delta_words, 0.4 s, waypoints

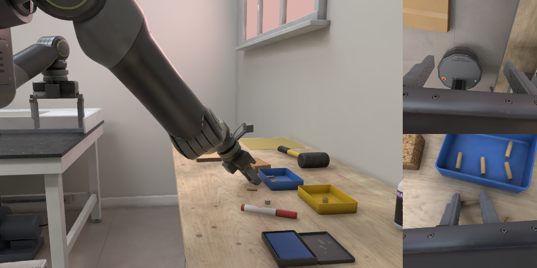R 161 320 1009, 58 76 30, 45 1 -89, 29. L -406 137 950, 0 100 0, 99 0 11, 110. Camera 337, 0 17 98, 100 0 0

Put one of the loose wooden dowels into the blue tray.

R right 15 up 50 near 8 tipright 1 close 6 L right 0 tipaway 0
